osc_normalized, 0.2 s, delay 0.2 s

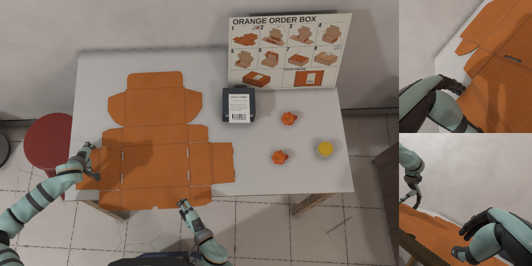R 344 -103 45, 57 50 -65, 72 8 69, 21, tips 13 23 104, 18 56 105, 4 57 105. L 540 228 12, 0 1 -100, -100 0 0, 81, tips 13 11 103, 18 -89 104, 3 -90 105. Base. Camera 150 -192 1326, 34 1 -94, -3 -100 -3

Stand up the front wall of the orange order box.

[-0.054, 0.117, -0.095, 0.110, -0.159, 0.065, 0.46, 0.000, 0.000, 0.000, 0.000, 0.000, 0.000, 0.000, 0.000, 0.000, -0.001, 0.003, -0.002, 0.000, 0.000, 0.000, -1.00, 0.000, 0.000, 0.000, 0.000, 0.014, 0.000, 0.000, 0.000, 0.000, 0.000, 0.000, 0.000]
